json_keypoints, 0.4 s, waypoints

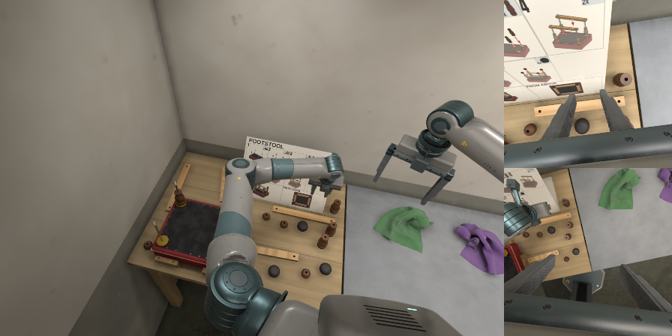R 603 31 516, 0 0 -100, 0 -100 0, 128. L 723 270 154, 23 10 -97, 37 -93 0, 48. Base. Camera -55 121 1176, 54 35 -76, 57 -82 3
{"right": {"points": [603.0, 31.5, 635.9, 602.8, 105.2, 515.8, 602.7, -42.8, 516.1]}, "left": {"points": [694.8, 258.1, 270.1, 735.0, 238.0, 153.8, 710.0, 301.0, 154.0]}, "base": [0.0, 0.0, 0.000]}

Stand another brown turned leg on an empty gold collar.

{"right": {"points": [603.2, 30.9, 635.9, 602.9, 104.8, 515.8, 602.8, -43.2, 516.0]}, "left": {"points": [750.7, 182.2, 228.7, 792.0, 162.0, 112.8, 767.1, 225.1, 112.8]}, "base": [0.1, -0.1, 0.000]}
